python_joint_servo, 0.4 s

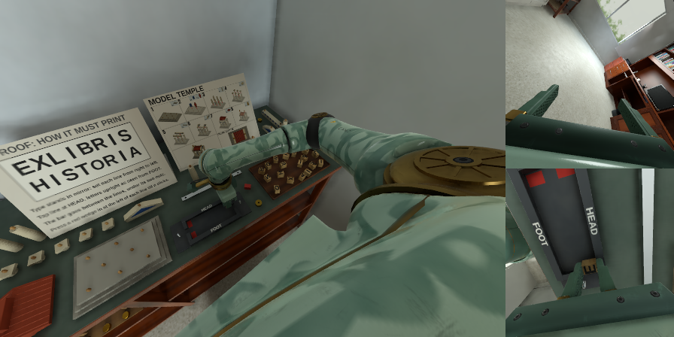R joints 66 37 -87 105 93 -98 16, 410 -150 831, -1 0 -100, 99 -12 -1, 25. L joints -8 -1 17 53 13 -133 66, -33 377 626, -91 34 -25, 10 75 65, 110. Torso joints 350. Base. Head -38 51. Camera 121 -46 1381, 49 -39 -78, -62 -79 0
right.servo_j([1.149, 0.648, -1.525, 1.838, 1.617, -1.707, 0.283])
right.gripper.move(0.025)
left.servo_j([-0.142, -0.011, 0.291, 0.920, 0.228, -2.323, 1.151])
left.gripper.move(0.110)
torso.move(0.350)
base.move(0.000, 0.000, 0.000)
head.move(-0.663, 0.893)

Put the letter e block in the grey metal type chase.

right.servo_j([1.149, 0.651, -1.523, 1.837, 1.618, -1.707, 0.278])
right.gripper.move(0.040)
